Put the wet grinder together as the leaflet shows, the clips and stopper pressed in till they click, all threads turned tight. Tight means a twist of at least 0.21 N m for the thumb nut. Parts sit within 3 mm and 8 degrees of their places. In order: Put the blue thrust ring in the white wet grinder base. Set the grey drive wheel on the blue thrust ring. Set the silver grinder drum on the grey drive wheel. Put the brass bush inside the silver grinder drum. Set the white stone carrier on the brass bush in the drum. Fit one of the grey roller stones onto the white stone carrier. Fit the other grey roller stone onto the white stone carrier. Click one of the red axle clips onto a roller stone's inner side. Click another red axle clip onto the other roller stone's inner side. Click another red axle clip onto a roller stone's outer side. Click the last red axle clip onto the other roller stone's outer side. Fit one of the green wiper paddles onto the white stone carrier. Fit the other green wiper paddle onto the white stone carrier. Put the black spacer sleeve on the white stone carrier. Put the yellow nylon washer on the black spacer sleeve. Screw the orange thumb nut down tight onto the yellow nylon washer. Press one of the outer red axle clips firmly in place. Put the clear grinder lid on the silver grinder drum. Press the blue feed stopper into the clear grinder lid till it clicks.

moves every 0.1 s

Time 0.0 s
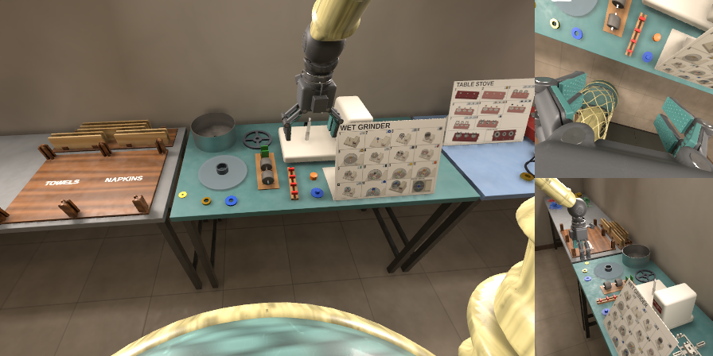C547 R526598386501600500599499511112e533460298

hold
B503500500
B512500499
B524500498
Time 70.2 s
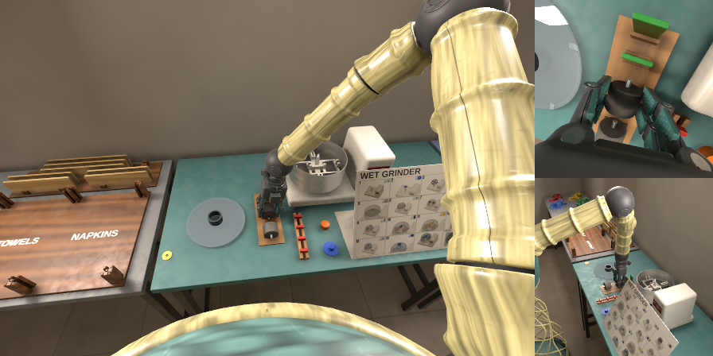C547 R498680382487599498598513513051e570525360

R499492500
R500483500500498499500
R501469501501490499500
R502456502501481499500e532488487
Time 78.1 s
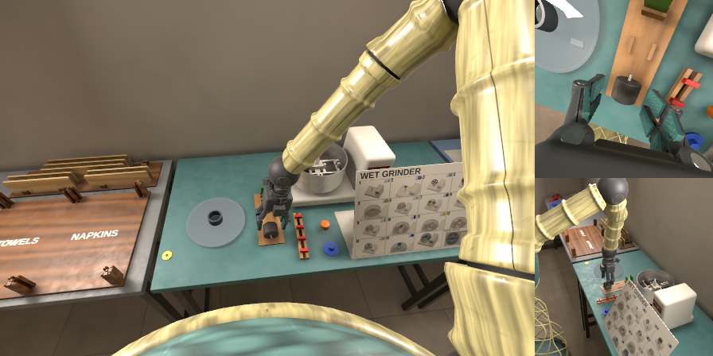C547 R500671362487599498598513513068e571511353

R500519499e486510508
R500518500e486509507
R500516500e487508506
R500513499e490507505
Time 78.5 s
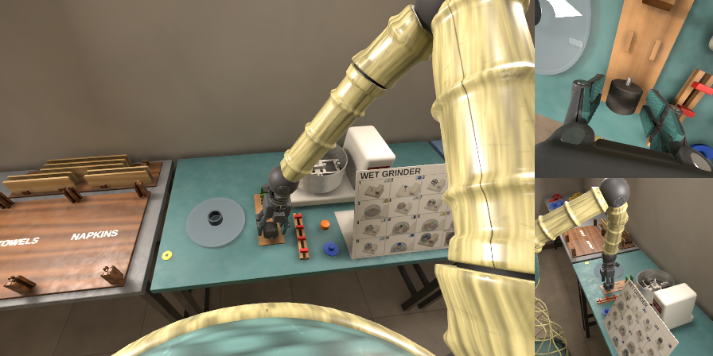C547 R501679362487599498598513514068e565516356

R499507500e494504503
Re498502501
hold
hold
R500499500500500500475
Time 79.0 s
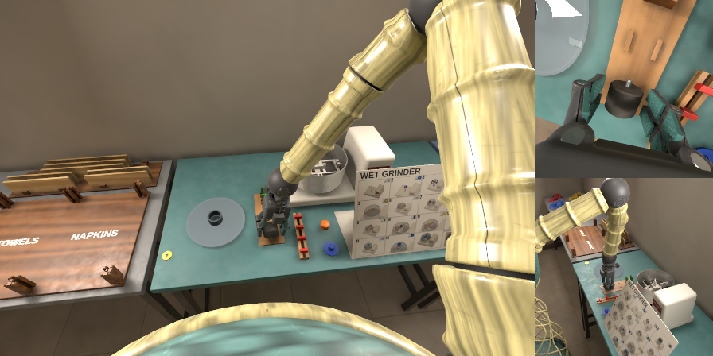C547 R500680362487599498598513514068e563517357

hold
hold
hold
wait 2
R500496499
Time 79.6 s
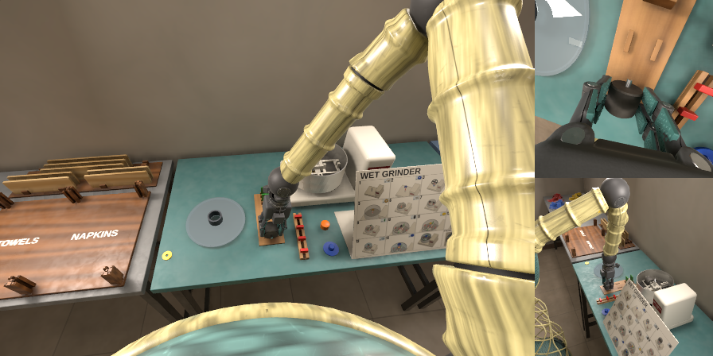C547 R500680362487599498598513514051e564517357

R500490500
R504479504500503500500
R511467511500509499500e528481485
R517457518500516499500e535475479
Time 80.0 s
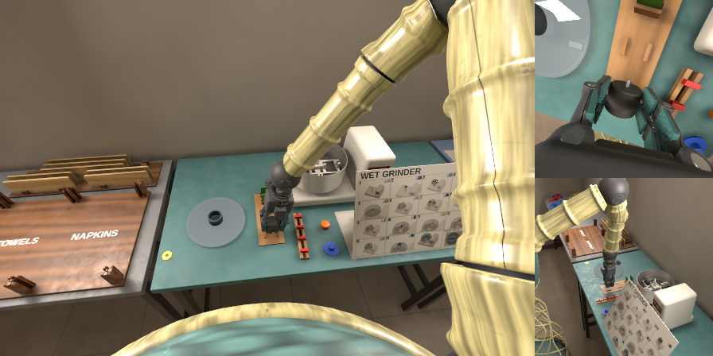C547 R502674364487599498599513510051e570512353

R521452523500523498500e535471474
R524451526500527498500e532470471
R525452527499527498500e529473471
R527454529499527497500e526476473
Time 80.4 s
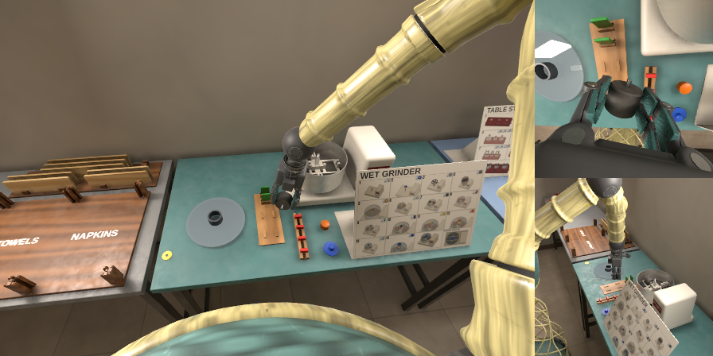C547 R513651375490599503595510471051e585499341

R530458532499527497500
R533464536499528497500
R535470538499527498500e516491485
R538476541498527498500e514497490
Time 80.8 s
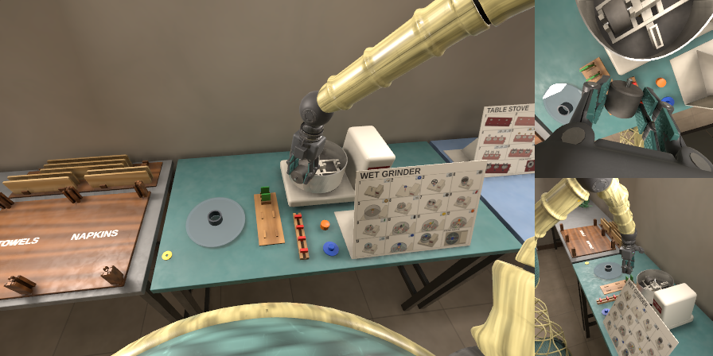C547 R524637388495600504579507439051e593493333

R540482543498528498500e509500495
R541488544498528498500e505503500
R541492543499527498500e503507505
R541499543499527498500e500510509
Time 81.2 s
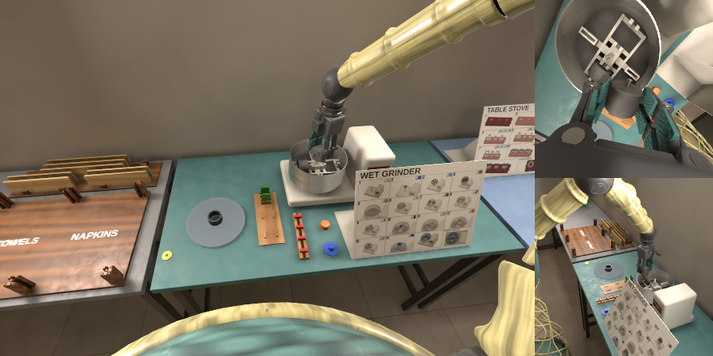C547 R541629406498600502548503412051e597494332

R540507543498527498500e498516515
R533517536498522499500
R522527523500514499500
R511531511501506499500
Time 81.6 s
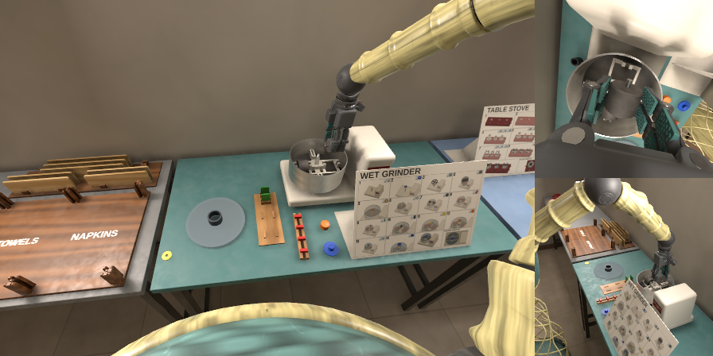C547 R557634422499600499515499401051e597502339

R502528503e496516513
R499523499e497513510
R499519499e498510508
R500512500500500500500
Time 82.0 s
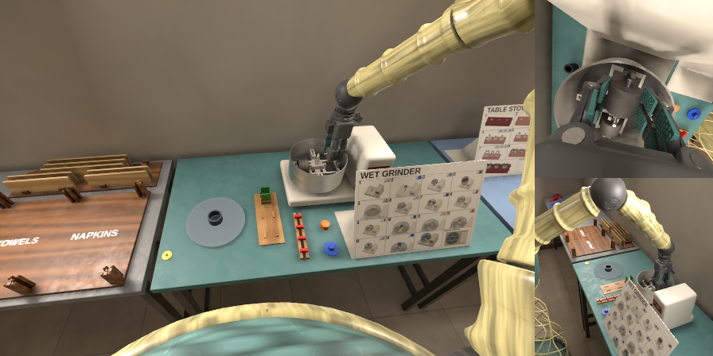C547 R559646424500600500512500401051e595508343

R500505499
hold
hold
hold
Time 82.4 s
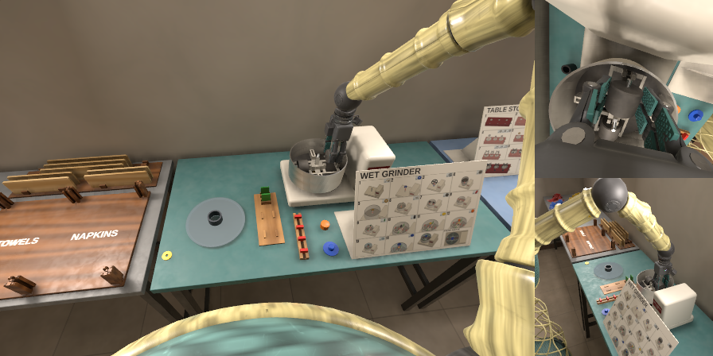C547 R559648424500600500512500401051e595509344

R499499500
hold
hold
hold
hold
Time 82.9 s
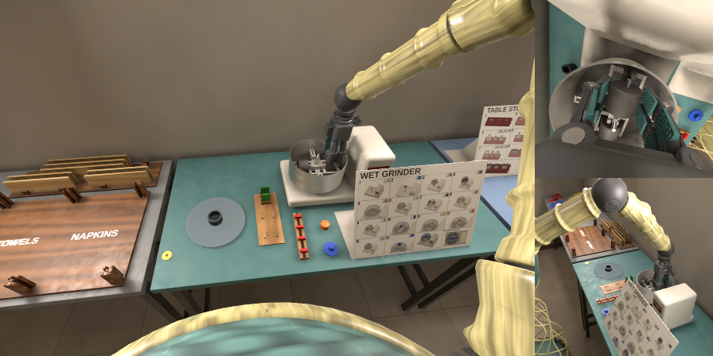C547 R559648424500600500512500401051e595509344

R501504499500501500500
R502510499500502500500
R502515499
R501516499
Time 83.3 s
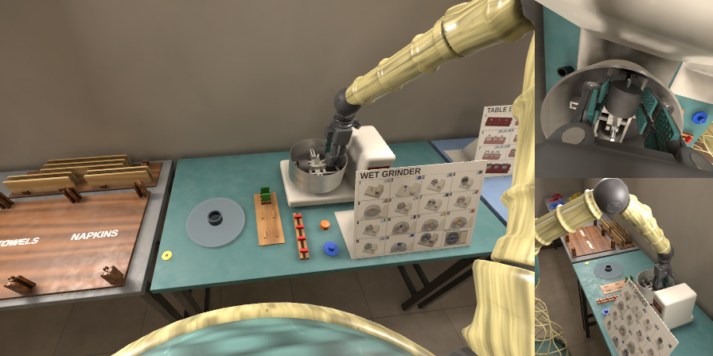C547 R559653424500600500510500401051e594511346

R500516499
R499514500e499510506
R499510499e500507504
R500506499e500505503
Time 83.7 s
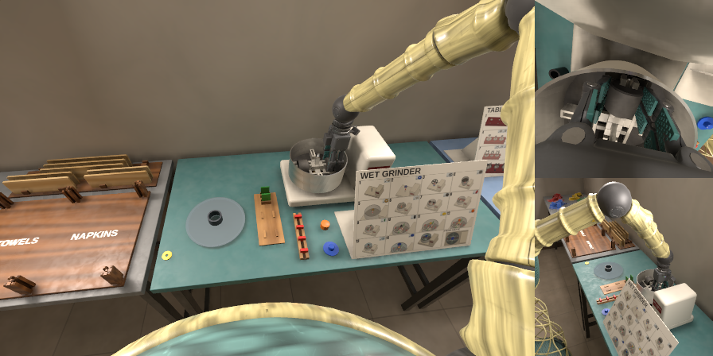C547 R559659424500600500510500401051e594515348

R500502499e500502501
Re500500500
hold
hold
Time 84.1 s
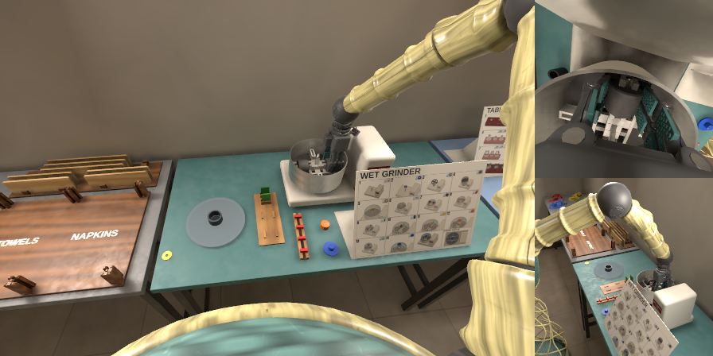C547 R560659424500600500510500401051e594515348

R499500500500500500511
hold
hold
hold
R500498500
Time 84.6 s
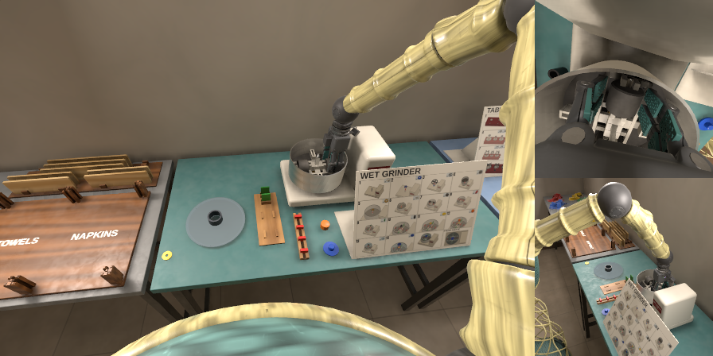C547 R559659424500600500510500401063e594515349

R500493500
R500485500
R499475499e504487490
R499467499e506483487
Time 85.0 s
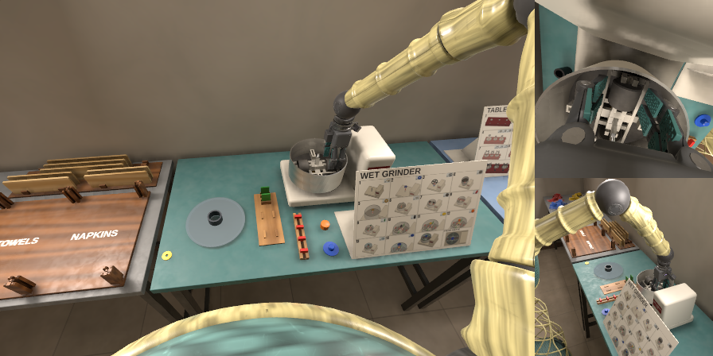C547 R559653424500600500510500401063e594511346

R499463500e506482486
R498463498500499500500e505481485
R491467489500493500500e504480483
R482471478500485500500e504479483
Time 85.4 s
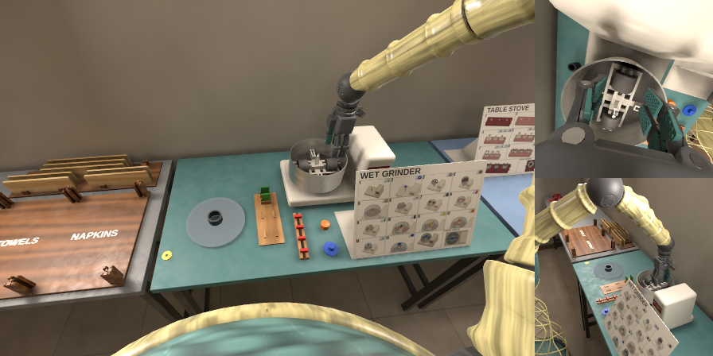C547 R558638422500600500514500401063e597503339

R473480467500476500500e504482484
R467490460500470500500e504487487
R465501457499468499500e502493492
R465507457500468500500e500496497
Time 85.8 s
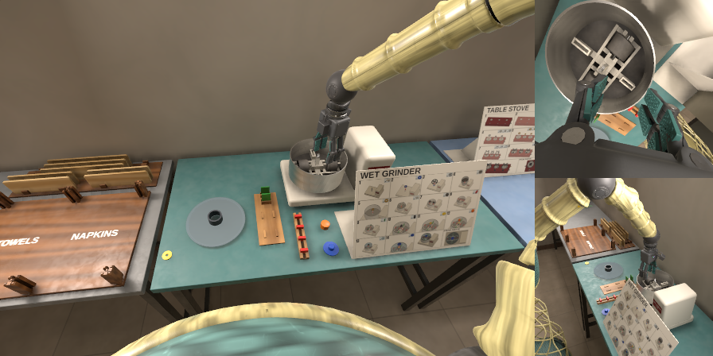C547 R545633406500600501553500415063e598496334

R466514457500468500500e498500501
R467519459499467500500
R471528464499467500500
R475537469500468501500e490516519
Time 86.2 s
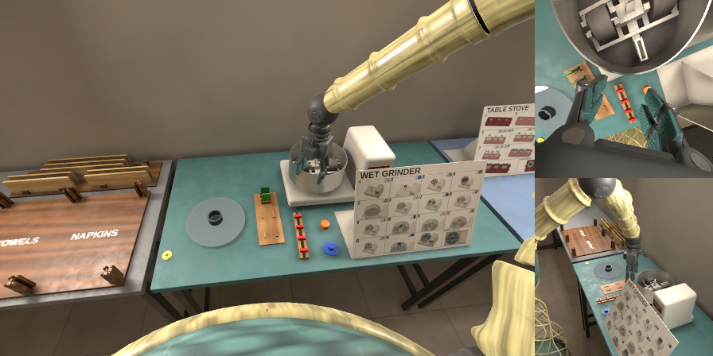C547 R533640391501600500583500445063e594497336

R482545477500468501500e491525524
R488550485500469501500e490532527
R494550491500471500500e490534526
R496544495500476500500e492531522
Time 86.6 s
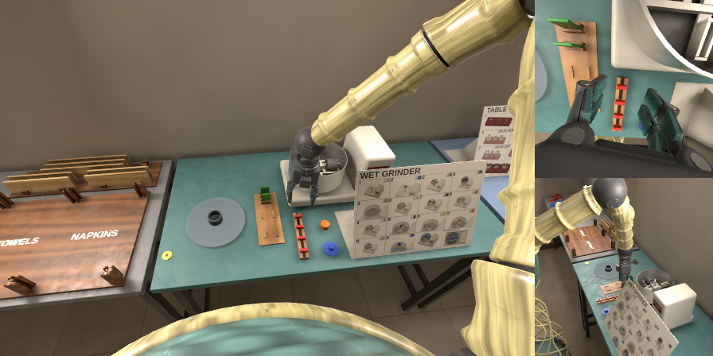C547 R526663381500600500600500494063e590510347

R498531498500486500500
R499520498
R500508499
hold
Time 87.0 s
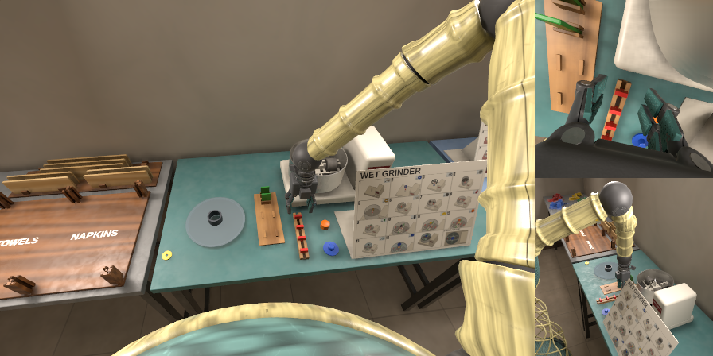C547 R526672381500600500600500507063e587516352

hold
R500500500
hold
hold
hold
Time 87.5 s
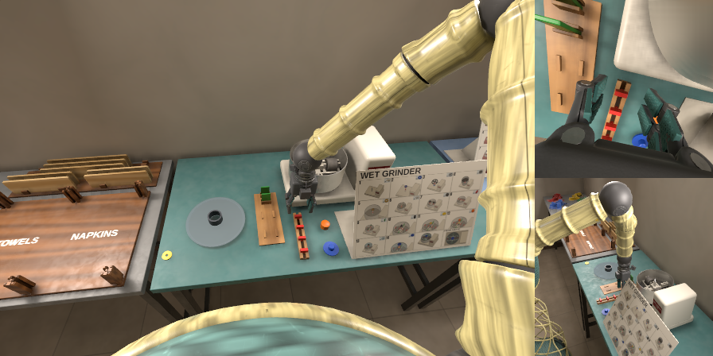C547 R526672381500600500600500506063e587516352

hold
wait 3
R499505501500500500475
R499510503
R499515504
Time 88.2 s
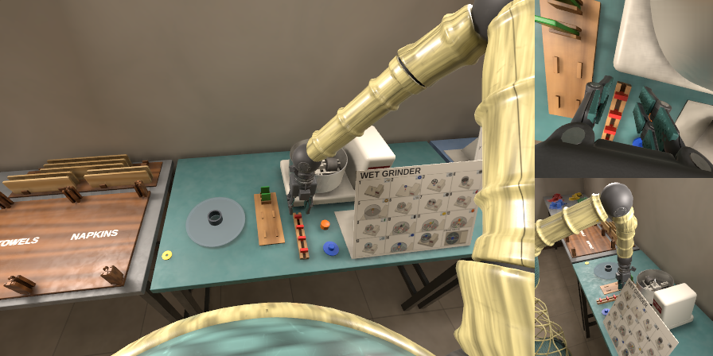C547 R525675382500600500600500506038e586517353

R499517503
R499515501e497512507
R499511500e499509505
R500506500e499505503
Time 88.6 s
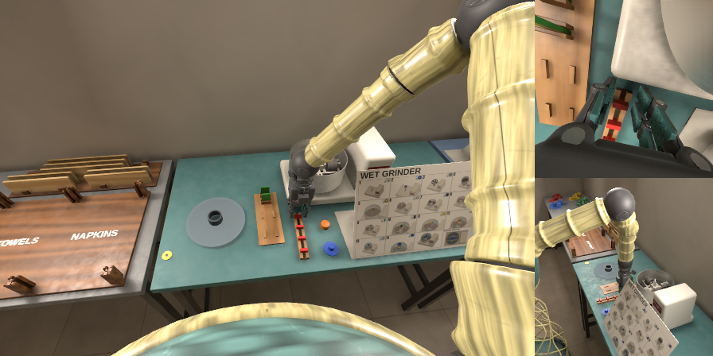C547 R525681382500600500600500506038e584522356

R500502500e499501501
Re500499500
hold
R500499500500500500462
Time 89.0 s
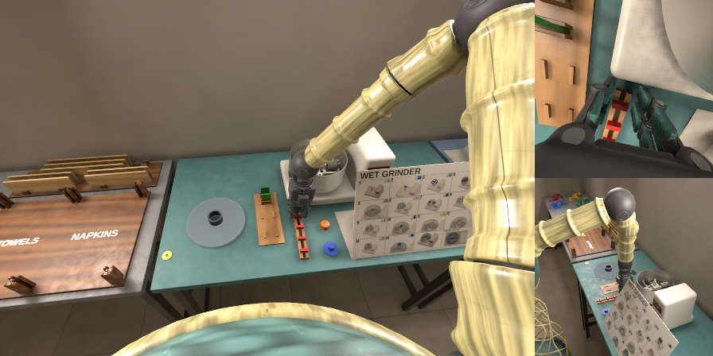C547 R525682382500600500600500506038e583523356

hold
R499500500
hold
R499499500
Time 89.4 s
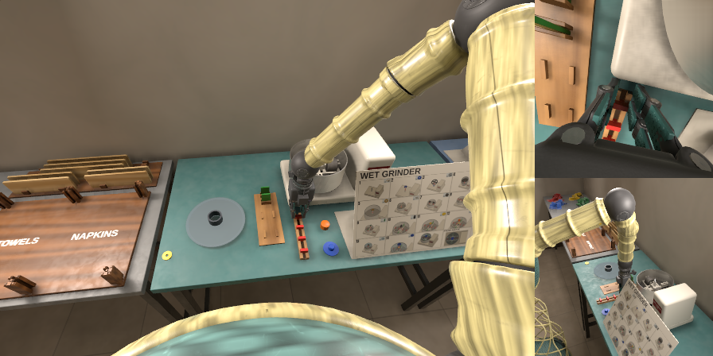C547 R525682382500600500600500506025e583523356

R500493500
R500484500500498500500
R501471499500491500500
R501459499500482500500e528482481
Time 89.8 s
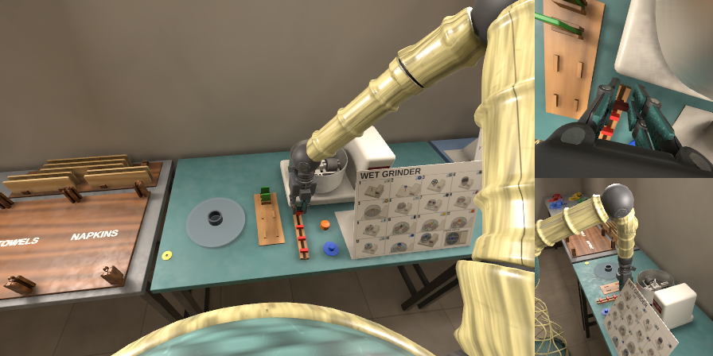C547 R526673382500600500599500516025e586518353

R502451500500474500500e536482477
R504448502500469500500e538484475
R506447505500467500500e538487474
R508449510500466500500e537493476
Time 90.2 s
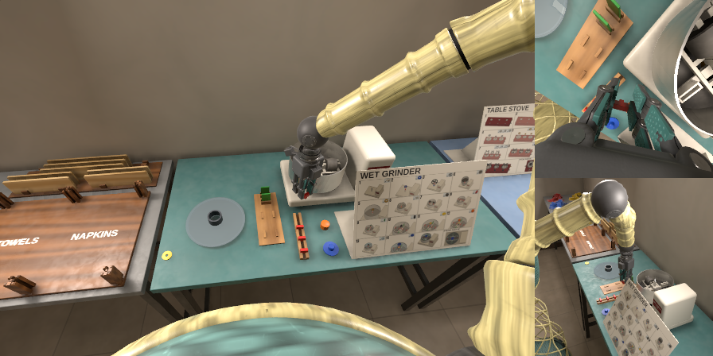C547 R527653383500600501585500552025e602511342

R513455519500466500500e535500480
R518464529500467500500e532508486
R523479539500467499500e525518495
R525492546500467499500e518524503
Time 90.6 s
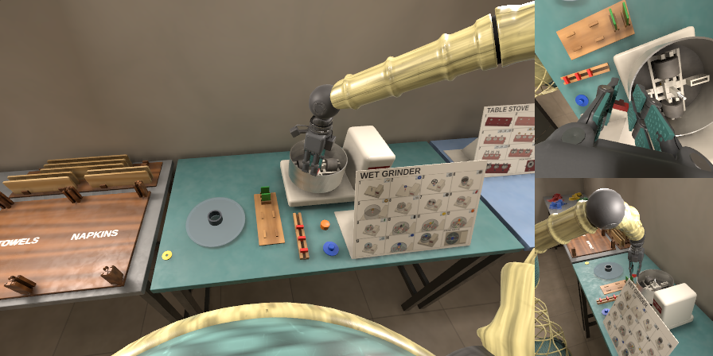C547 R535637397500600500544500590025e615514336

R527499548500466499500e514526506
R526499548501467500500e511524507
R524503545501470500500e506524509
R520510540501475500500e501523511
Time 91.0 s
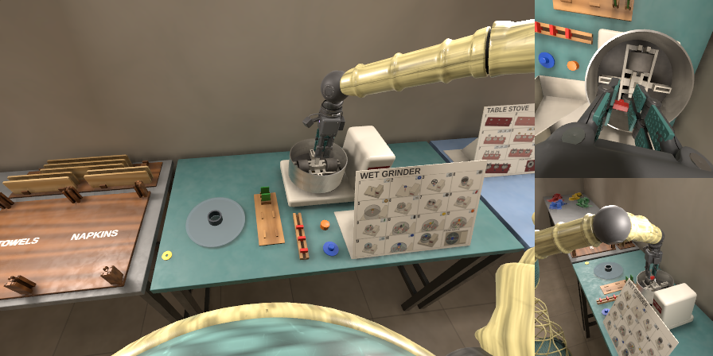C547 R546637417500600499499501600025e620525339

R512519527501485500500e497520512
R504524515e495515511
R500522505e495510508
R499517500e497508505
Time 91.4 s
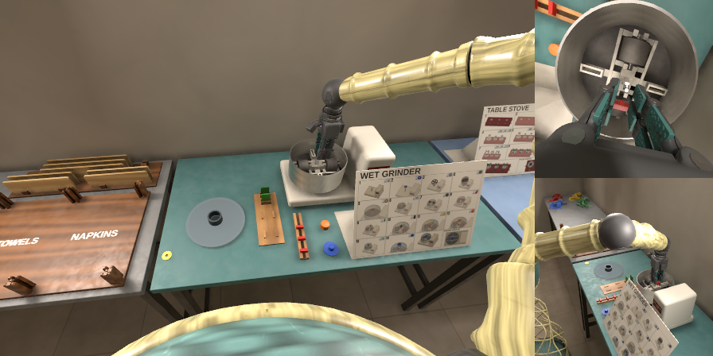C547 R548646423499600499490501599025e619532343

R499509499e498504503
Re499501501
hold
hold
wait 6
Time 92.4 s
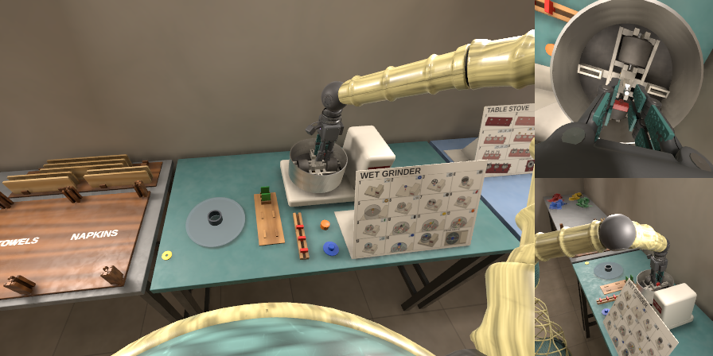C547 R548648423499600500490500600025e618532344

R499502499
R498504499
R498505500
R498505500
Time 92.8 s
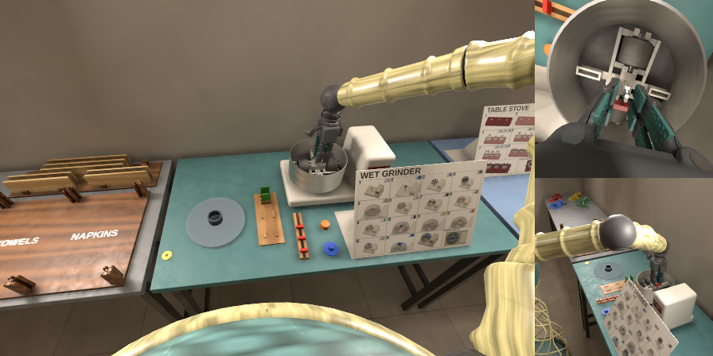C547 R547650423499600500490500600025e618533345

R498505499
R498505499
R499504500
R499504500
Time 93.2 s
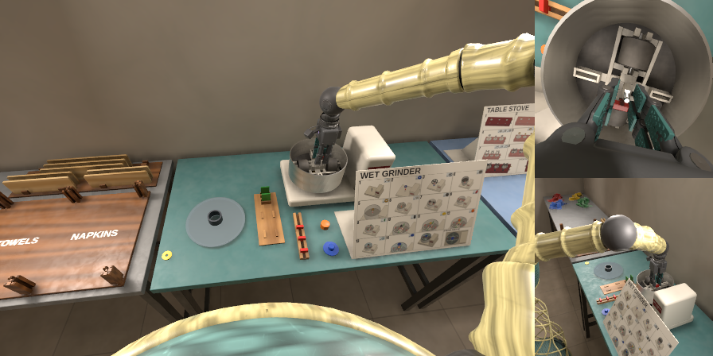C547 R547652422499600500490500600025e617534345

R499504500
R500505499
R500505499
R499505499e501505502
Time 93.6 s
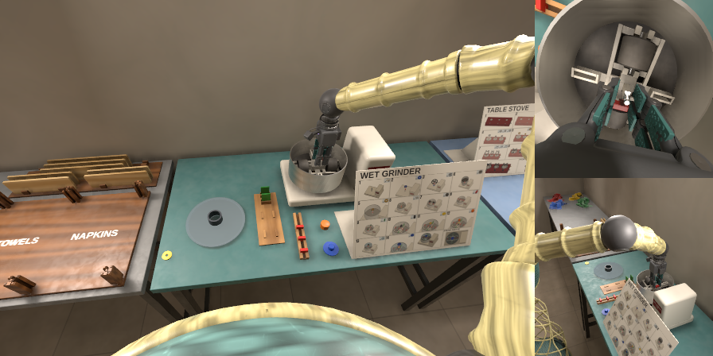C547 R547653423500600500490500600025e617534346

R499507499e501506502
R500509500e500506502
R499500501500500500500
R499500500
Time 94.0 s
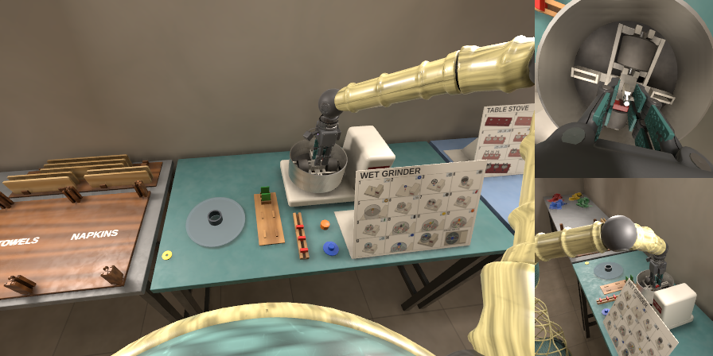C547 R547653423501600500490500600025e616535346

hold
hold
hold
hold
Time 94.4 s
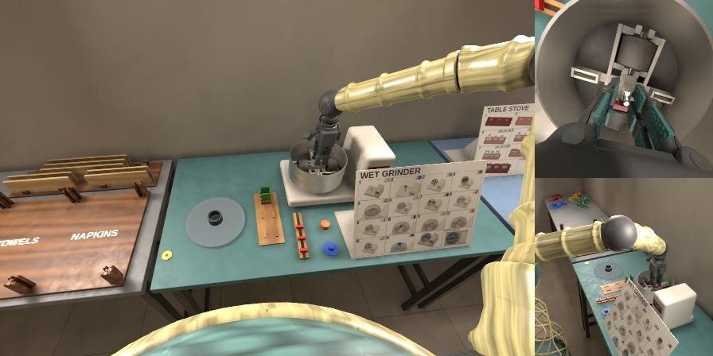C547 R547653423500600500490500600025e616534346

R499500499499500500513
hold
R500500499500500501500
R500499500
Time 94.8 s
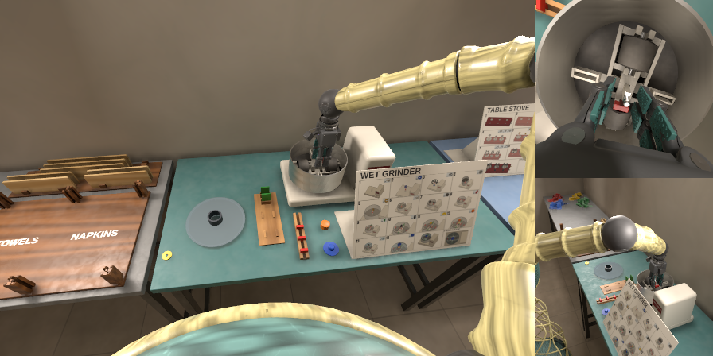C547 R547654422500600500490500600038e617535346

hold
R499494500
R499488500
R499477500
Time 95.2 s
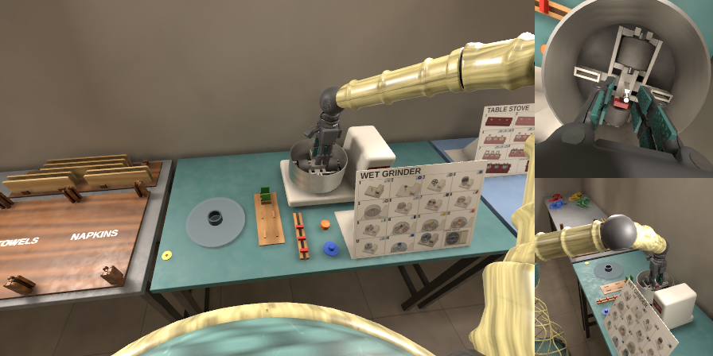C547 R547650422500600500490500600038e617533345

R499468499e505487492
R497465492500496500500e508485489
R493469483500491500500e509485487
R487478470500482500500e510488487
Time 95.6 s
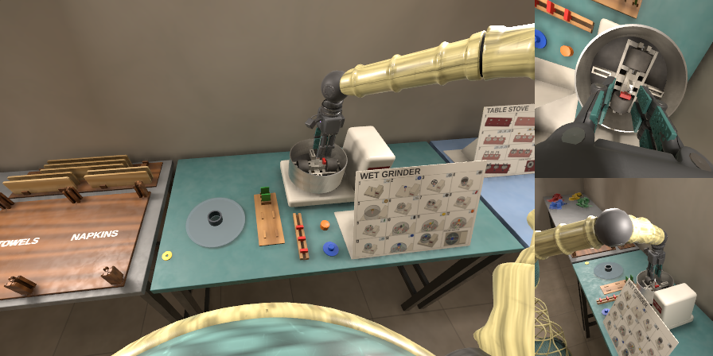C547 R545637418499600500481500598038e620528341

R482489458500473499500e512493488
R480500451500468499500
R479506450500467500500
R479512451500467500500e507503496
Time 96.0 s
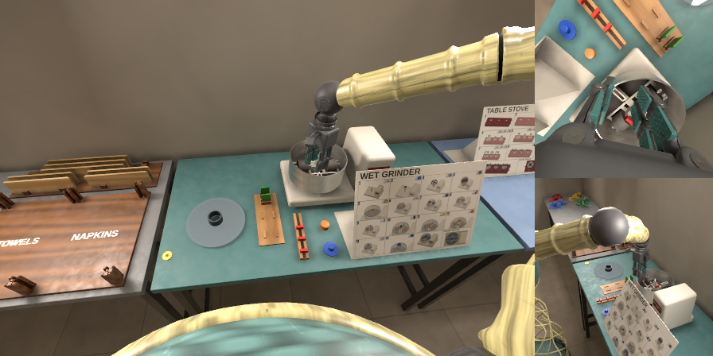C547 R537638397500600501438499579038e624525336

R480516452499466500500e506507499
R482523455499467500500e501510504
R484530460499467500500e496512509
R486539467499467501500e494517513
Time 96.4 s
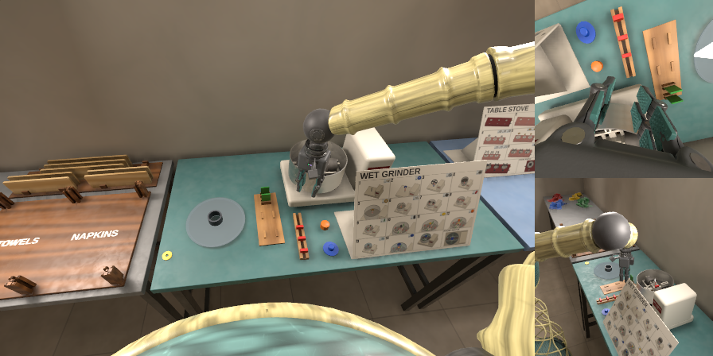C547 R529648379501600500408500539038e625529338

R489546475500467501500e491522516
R493547483500470500500e491523517
R496544489500473500500e491523516
R497535493500482500500e492519513
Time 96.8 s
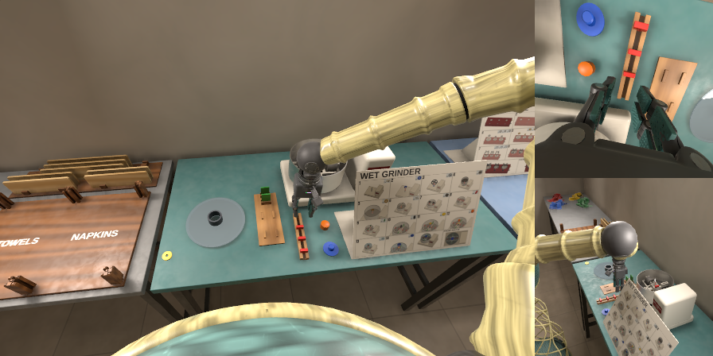C547 R527668372500600500400500497038e620538345

R498524496500492500500
R499512498
hold
hold
hold
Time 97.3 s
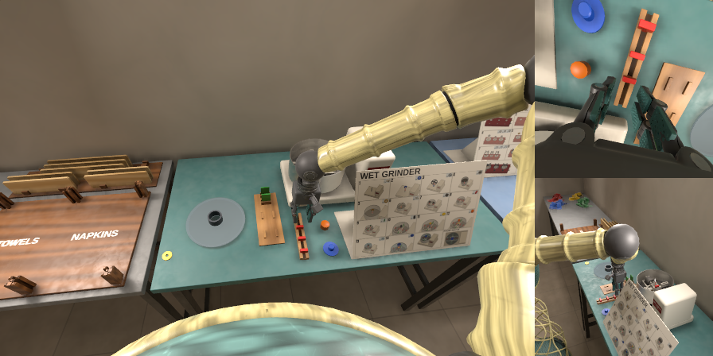C547 R527673371500600500400500494038e618542348

hold
hold
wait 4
R498506499
R497511498
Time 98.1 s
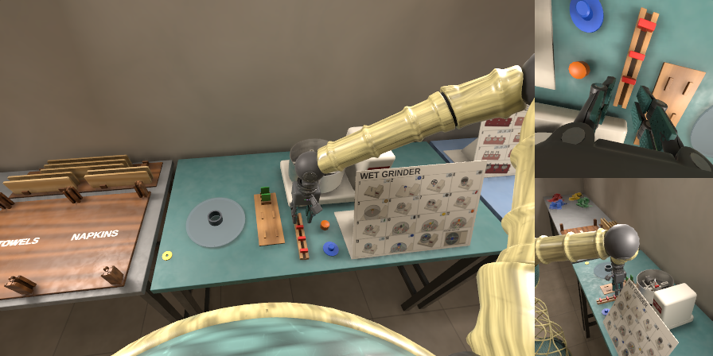C547 R526674371500600500400500494038e618542348

R497516498500499500500
R497517499
R498516499e498512505
R499512499e500510503
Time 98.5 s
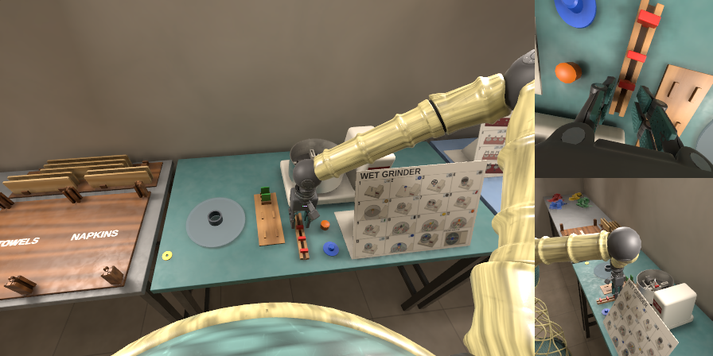C547 R525681371500600500400500493038e615546351

R500507500e499505502
R500502500
hold
hold
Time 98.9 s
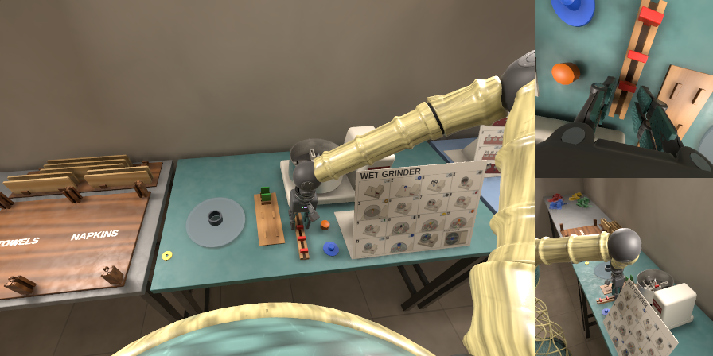C547 R525682371500600500400500493038e615547351

R500500500500500500462
R500500500
hold
hold
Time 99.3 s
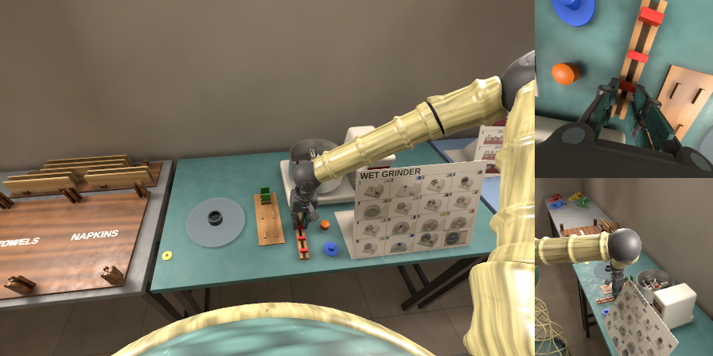C547 R525682371500600500400500493025e615547351

hold
hold
R500496500
R500490500
R500479503500504500500
